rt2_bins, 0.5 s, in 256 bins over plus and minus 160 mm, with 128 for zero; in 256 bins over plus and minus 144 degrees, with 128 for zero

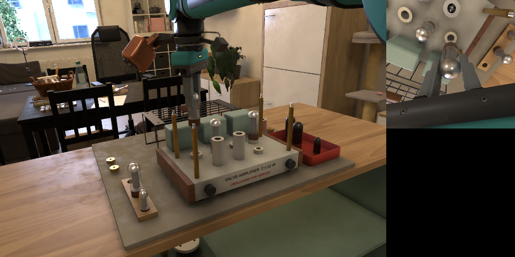R 604 -300 229, 0 0 -100, -32 95 0, 29. Camera 146 177 399, 65 -67 -35, -73 -68 -6

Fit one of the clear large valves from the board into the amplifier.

0 128 128 88 128 128 128 206
